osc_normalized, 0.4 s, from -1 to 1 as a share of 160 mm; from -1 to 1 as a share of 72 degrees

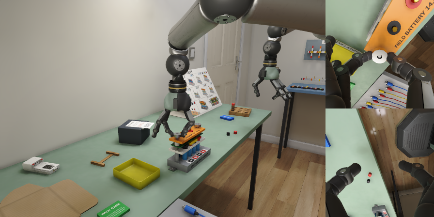R 448 -160 176, 0 -1 -100, -100 1 0, 62, tips 0 -41 138, 23 102 129, 0 39 140, -23 101 131. L 477 429 132, -1 0 -100, -78 -62 1, 20, tips 0 20 144, 23 -78 145, 0 -18 146, -23 -78 145. Base. Camera -48 949 428, 73 -63 -27, -66 -75 -1

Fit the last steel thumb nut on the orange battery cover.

[0.000, 0.000, 0.000, 0.000, 0.000, 0.000, 0.01, 0.000, 0.000, 0.000, 0.000, 0.000, 0.000, 0.000, 0.000, 0.000, 0.000, 0.000, 0.000, 0.000, -0.008, -0.011, 0.000, 0.000, 0.000, 0.91, 0.000, 0.000, 0.000, 0.000, 0.000, 0.000, 0.000, 0.000, 0.000, 0.000, 0.000, 0.000, 0.000, 0.000, 0.000]
